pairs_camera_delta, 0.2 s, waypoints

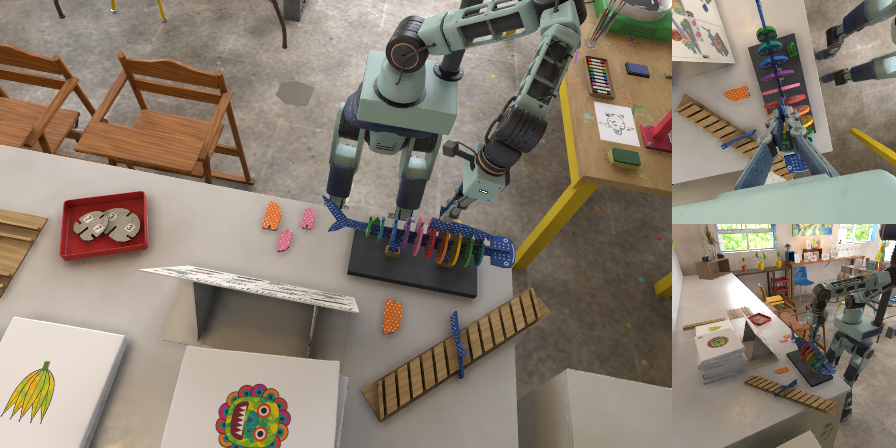R 252 -24 1075, -25 50 83, 17 -82 55, 5. Base. Camera 1100, 9 -54 -83

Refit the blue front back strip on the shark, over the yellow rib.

position x=+0 y=+3 z=+4 rotation rx=+0.0 ry=+0.0 rz=+0.0 grip=-5 | base forward=+0 left=+0 turn_left=+0.0
